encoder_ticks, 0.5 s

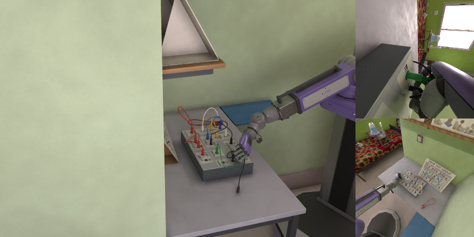R joints 19 69 71 70 -30 -149, 722 -144 880, 69 -40 -60, 50 86 1, 0, tips 14 39 104, 19 58 103, 7 32 70, -8 28 64, -17 31 56. Torso joints 714. Base. Camera 1866 964 1928, -53 -71 -47, -80 60 0
2263,2827,71,2842,1708,355,0,14,39,104,19,58,103,7,32,70,-8,28,64,-17,31,56,714,0,0,2048

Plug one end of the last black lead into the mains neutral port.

2262,2827,71,2841,1709,354,0,17,34,103,18,62,103,7,32,81,-8,30,74,-17,32,64,714,0,0,2048
